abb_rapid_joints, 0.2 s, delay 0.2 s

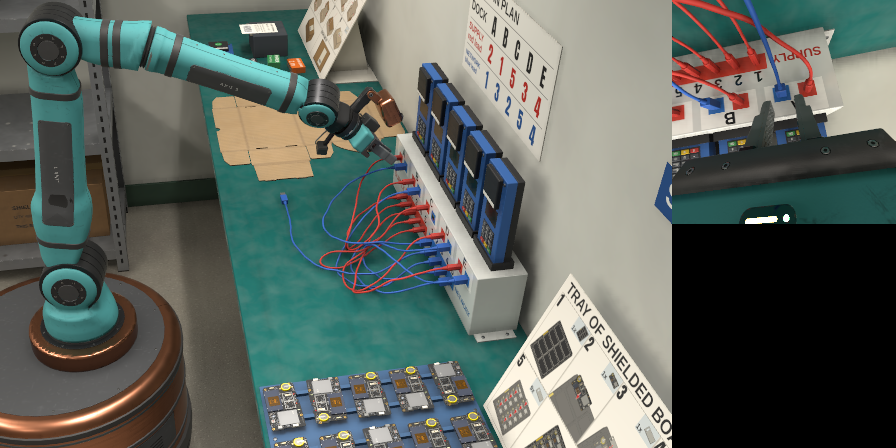R joints 8 0 110 23 24 -30, 799 -65 137, 74 6 -67, -8 100 0, 27. Base. Camera 306 -1656 1098, 19 80 -57, 98 -21 3
MoveAbsJ [7.9,-0.1,110.1,23.5,24.4,-30.2], vmax, fine, tool0;
g_MoveTo 26.7;
Set_base [0.0,0.0,0.0];

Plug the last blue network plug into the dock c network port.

MoveAbsJ [13.3,-3.6,112.0,45.3,39.5,-65.2], vmax, fine, tool0;
